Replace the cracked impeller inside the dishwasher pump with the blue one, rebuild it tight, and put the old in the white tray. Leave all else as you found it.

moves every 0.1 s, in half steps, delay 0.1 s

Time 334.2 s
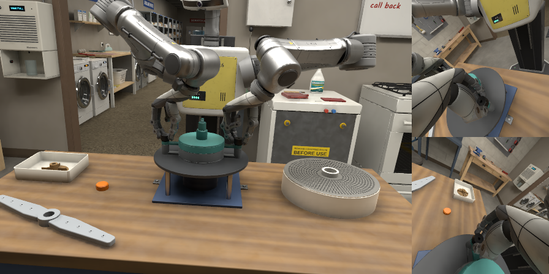C518 R473567460500600500432500574018t516533634i526567635m506567636r489546560e431486490 L526567456500600499568500427018t516467634i526433636m507432636r488453560e609508487

R499498502501610498500t500519493i498489496 L499498502503610499500t501481494e401508452
R499498502501590498500t500519493 L499498502501592498500t501481494
R499498502500566500500t500519494 L501498503501570498500t501481494
R501498503500544500500t500519494 L501498503499546497500t501481494
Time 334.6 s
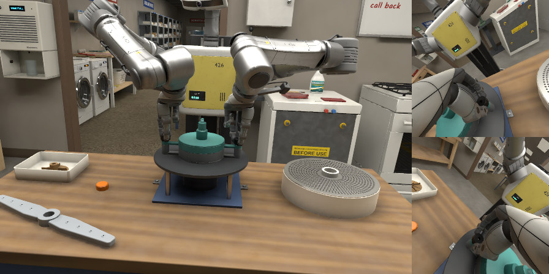C518 R473567460500600500490499600018t516532634i526567635m506566636r489546560e423490490 L525567456499600500510500400018t516467634i526433635m507433636r488453560e594510480

R501498503498526499500t500519494 L501498503499526497500t501481494e471498491
R501498503499512497500t500517495i498491497m500491496 L501498503501512498500t501481494
Rt499513496i498493498m500493497 Lt501481494
Rt499513496 Lt501481494
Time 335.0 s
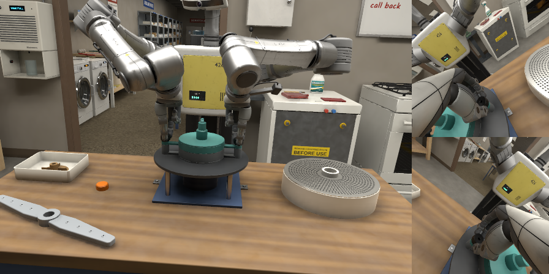C518 R473567460500600500503500600018t516532634i526567635m507566635r489546560e420491491 L525567456500600501497501400018t516467634i526433635m507433636r488453560e591509479

Rt499513496 Lt501481494
Rt499510497i499495498m500495498 Lt501486496i498508498m500508497
Rt500503500i500498500m500499500 Lt500496499i500502499m500502499
R499498502500498500500t500499500i500501500m500501500 L501498503498498499500t500501500i500499500m500499500
R499498502500496500500 L501498503498496499500
R501498503500492500500i500501500m500501500 L501498503500492500500i500499500m500499500
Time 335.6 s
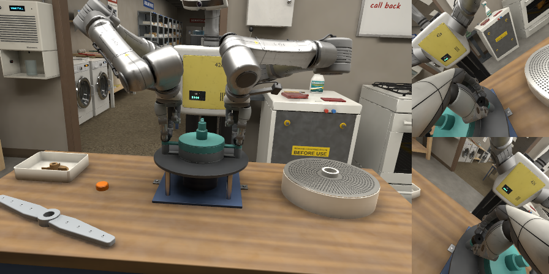C518 R473567460501600500501500600022t515530634i526569635m507568636r489546560e420491491 L525567456500600500499500400022t515469634i526432636m507431636r488453560e591509479

R501498503499482502500t500499500i500501500 L499498502500482500500t500501500i500499500m500499500
R501498503499464502500t500497500i500503500m500503500e533496492 L501498503500464500500t500503500i500497500m500497500
R501498503498430499500t499493500i500507500m500510499r500499504 L501498503500430500500t499507500i500492500m500492500r500502504
R501498503498400499500i500508500m500511499r500499506 L503500504499400502500t499507500i499491500m500492500r500501505e574490531
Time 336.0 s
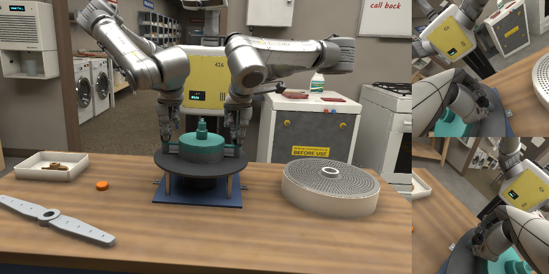C518 R473567460501600500474500597028t515527634i526572635m507571636r489546561e425489490 L525567456501600500526500403028t515472634i526428636m507427636r489454561e597509481

R503498504499386502500t499496500m500507500r500499507 L503498504499386502500t499504500i499494500r500501506
R503498504499384502500t500499500m500502500r500499506e545470504 L501496503499384502500r501501506e587474553
R500498504499382502500m500499500r500499505 L499496502499382502500r501501505
R498498504499384502500r500499503 L499496502497384501500r500501504e570452563
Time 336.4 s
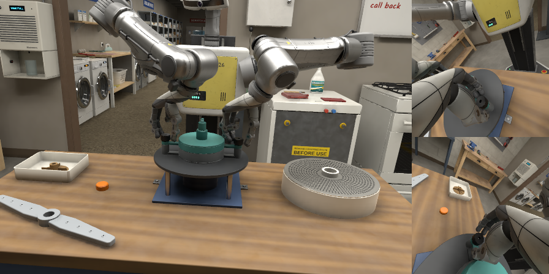C518 R473567460501600501417500556039t514523634i526578636m507579635r489544568e431485490 L526567456501600500583499444038t514476634i525422636m507422636r489455568e610505489

R498498504499392502500r500499502 L498498504497392501500r500501502
R497496501498398499500e485466522 L496498503497398501500e528428552
R497496501498410499500 L497498501496410503500e509426542
R496498503500420500500 L498496504496420503500
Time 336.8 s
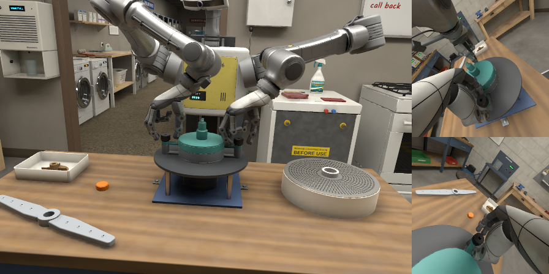C518 R473567460500600501401500484038t514523634i526578636m507578635r489543571e431478494 L526567456502600501599498516038t514476634i525422636m507422636r489457571e621493501

R498498504500426500500 L497496507499426502500e514500513
R499498502498422499500 L497498507499422502500e517534497
R499500502498412499500 L498500504497410501500
R499498502498402499500 L497498501497400501500
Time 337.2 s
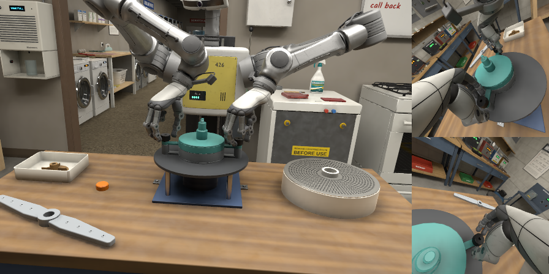C518 R473567460499600500431500427038t514523634i526578636m507578635r489543571e420472500 L526567457501600501569499572038t514476634i525422636m507422636r489457571e624491504

R496498503501392498500e405504541 L495498502497392501500e451510454
R494498504501386498500 L493496501498386499500
R494500504499386497500 L495498502499384497500e398478440
R496498503499392497500 L496498503499390497500
